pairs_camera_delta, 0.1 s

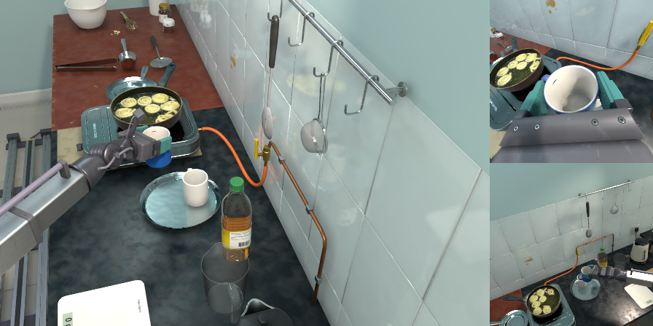R -253 -71 1345, 54 -29 79, 83 37 -42, 78. Base. Camera 1084, 2 -77 -64

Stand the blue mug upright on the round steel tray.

position x=+0 y=+22 z=+18 rotation rx=-0.1 ry=+0.0 rz=+0.1 grip=-10 | base forward=+0 left=+0 turn_left=+0.0
